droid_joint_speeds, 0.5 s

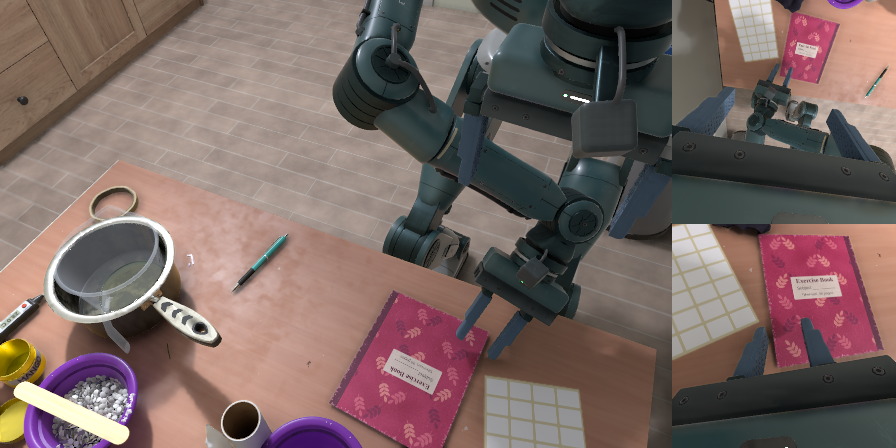R joints 78 -12 -122 87 -138 89 -73, 433 68 34, 68 -20 -70, 3 -95 31, 40. L joints 118 21 -96 81 -65 99 -120, 475 75 383, 0 0 -100, 0 -100 0, 110. Torso joints 214. Camera 776 87 680, -51 -37 -78, -51 86 -6

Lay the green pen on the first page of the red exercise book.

[-0.04, -0.02, -0.04, -0.06, -0.02, -0.03, 0.01, 0.64, 0.00, 0.00, 0.00, 0.00, 0.00, 0.00, 0.00, 0.00, 0.000]
